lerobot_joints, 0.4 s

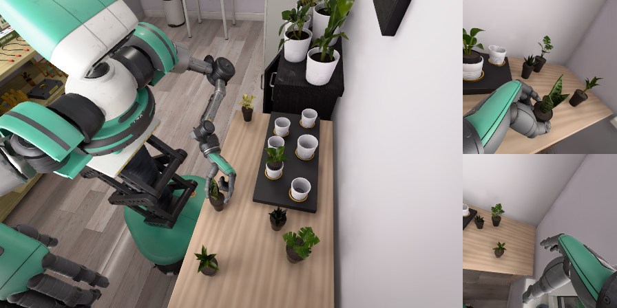R joints 78 109 -26 121 -72 85 -147, 372 -380 363, 2 14 -99, 99 -15 0, 96, tips 15 -12 123, 21 106 124, 4 106 125, -13 107 122, -28 104 102. L joints 52 46 -77 129 0 -44 126, 424 -73 61, 7 -85 -52, -100 -8 -1, 27, tips 15 -18 125, 15 -76 126, 6 -44 74, -10 -41 66, -21 -39 60. Torso joints 187. Camera 645 -356 723, -30 54 -79, 91 40 -7
{"right_j1.pos": 77.7, "right_j2.pos": 108.9, "right_j3.pos": -25.6, "right_j4.pos": 121.1, "right_j5.pos": -72.3, "right_j6.pos": 84.7, "right_j7.pos": -146.7, "right_grip.pos": 100, "right_thumb_x.pos": 15.0, "right_thumb_y.pos": -12.1, "right_thumb_z.pos": 123.1, "right_index_x.pos": 21.1, "right_index_y.pos": 105.7, "right_index_z.pos": 124.2, "right_middle_x.pos": 4.0, "right_middle_y.pos": 106.3, "right_middle_z.pos": 125.3, "right_ring_x.pos": -12.5, "right_ring_y.pos": 106.7, "right_ring_z.pos": 121.6, "right_little_x.pos": -28.1, "right_little_y.pos": 104.4, "right_little_z.pos": 102.2, "left_j1.pos": 52.2, "left_j2.pos": 45.6, "left_j3.pos": -76.7, "left_j4.pos": 129.5, "left_j5.pos": 0.3, "left_j6.pos": -43.6, "left_j7.pos": 125.9, "left_grip.pos": 28, "left_thumb_x.pos": 15.1, "left_thumb_y.pos": -17.8, "left_thumb_z.pos": 124.7, "left_index_x.pos": 14.5, "left_index_y.pos": -76.4, "left_index_z.pos": 126.1, "left_middle_x.pos": 6.3, "left_middle_y.pos": -43.8, "left_middle_z.pos": 74.4, "left_ring_x.pos": -10.1, "left_ring_y.pos": -40.8, "left_ring_z.pos": 65.6, "left_little_x.pos": -21.1, "left_little_y.pos": -39.1, "left_little_z.pos": 59.8, "t1.pos": 186.8}

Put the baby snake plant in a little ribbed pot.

{"right_j1.pos": 77.7, "right_j2.pos": 109.0, "right_j3.pos": -25.6, "right_j4.pos": 121.1, "right_j5.pos": -72.3, "right_j6.pos": 84.7, "right_j7.pos": -146.7, "right_grip.pos": 100, "right_thumb_x.pos": 14.9, "right_thumb_y.pos": -12.0, "right_thumb_z.pos": 123.1, "right_index_x.pos": 21.1, "right_index_y.pos": 105.6, "right_index_z.pos": 124.3, "right_middle_x.pos": 3.9, "right_middle_y.pos": 106.3, "right_middle_z.pos": 125.3, "right_ring_x.pos": -12.6, "right_ring_y.pos": 106.7, "right_ring_z.pos": 121.6, "right_little_x.pos": -28.2, "right_little_y.pos": 104.3, "right_little_z.pos": 102.2, "left_j1.pos": 53.7, "left_j2.pos": 45.3, "left_j3.pos": -74.5, "left_j4.pos": 132.8, "left_j5.pos": 3.0, "left_j6.pos": -49.6, "left_j7.pos": 125.9, "left_grip.pos": 13, "left_thumb_x.pos": 15.5, "left_thumb_y.pos": -26.5, "left_thumb_z.pos": 123.5, "left_index_x.pos": 15.7, "left_index_y.pos": -66.6, "left_index_z.pos": 124.9, "left_middle_x.pos": 6.3, "left_middle_y.pos": -43.9, "left_middle_z.pos": 69.7, "left_ring_x.pos": -10.1, "left_ring_y.pos": -40.8, "left_ring_z.pos": 61.2, "left_little_x.pos": -21.1, "left_little_y.pos": -39.1, "left_little_z.pos": 56.8, "t1.pos": 186.8}
